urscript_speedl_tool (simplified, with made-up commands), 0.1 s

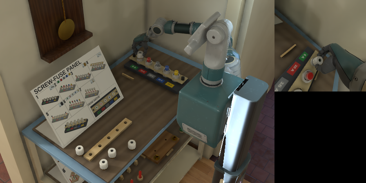R 16 1207 1649, 0 100 -1, -85 1 52, 28, tips 15 25 124, 24 68 125, 6 68 125, -10 41 57, -21 41 52. Base. Camera 1309, 0 67 74, 100 0 0

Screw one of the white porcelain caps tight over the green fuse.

speedl(in_tool([0.000, 0.000, 0.000, -0.01, 0.02, 1.43]), a=5)
rq_move(222)
set_thumb([-0.001, 0.015, -0.005])
set_index([0.000, 0.000, 0.000])
set_middle([0.001, -0.013, -0.001])
set_ring([-0.010, 0.007, -0.003])
set_little([-0.003, 0.009, -0.008])
set_base([0.000, 0.000, 0.00])
